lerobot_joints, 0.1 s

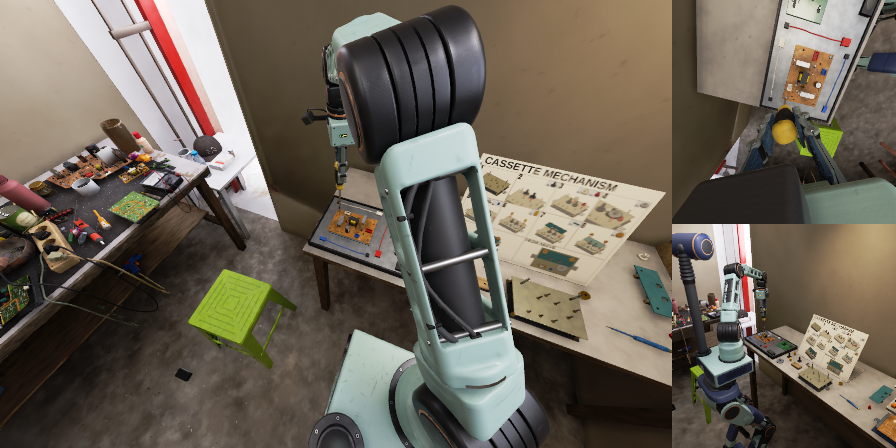R joints -53 37 -24 76 13 70 89, 490 346 1009, 2 -2 -100, -87 -49 -1, 32. Torso joints 334. Base. Camera -11 163 1462, 56 22 -80, 37 -93 0
{"j1.pos": -52.7, "j2.pos": 37.1, "j3.pos": -24.0, "j4.pos": 75.8, "j5.pos": 13.4, "j6.pos": 69.8, "j7.pos": 89.4, "grip.pos": 23, "t1.pos": 334.3, "forward.pos": 0.0, "left.pos": 0.0, "turn_left.pos": 0.0}

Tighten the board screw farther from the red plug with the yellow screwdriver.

{"j1.pos": -50.1, "j2.pos": 35.9, "j3.pos": -19.2, "j4.pos": 77.0, "j5.pos": 10.5, "j6.pos": 68.1, "j7.pos": 62.9, "grip.pos": 17, "t1.pos": 335.0, "forward.pos": 0.0, "left.pos": 0.2, "turn_left.pos": 0.0}
